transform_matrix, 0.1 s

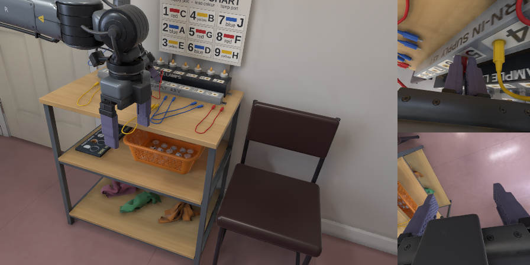R 525 -104 233, 0 0 -100, 0 -100 0, 94. L 165 552 57, 50 37 -79, -61 79 -2, 10. Base. Camera 869 -522 564, -34 78 -52, 89 45 9
right matrix: 1.000 0.000 0.001 0.525 0.000 -1.000 0.000 -0.104 0.001 0.000 -1.000 0.233; gripper: 0.094
left matrix: -0.612 -0.614 0.498 0.165 -0.494 0.789 0.365 0.552 -0.617 -0.023 -0.787 0.057; gripper: 0.010
base: 0.000 0.000 0.000

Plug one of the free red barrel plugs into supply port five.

right matrix: 1.000 0.000 0.000 0.524 0.000 -1.000 -0.001 -0.105 0.000 0.001 -1.000 0.233
left matrix: -0.621 -0.614 0.487 0.163 -0.500 0.789 0.357 0.549 -0.603 -0.021 -0.797 0.052; gripper: 0.000
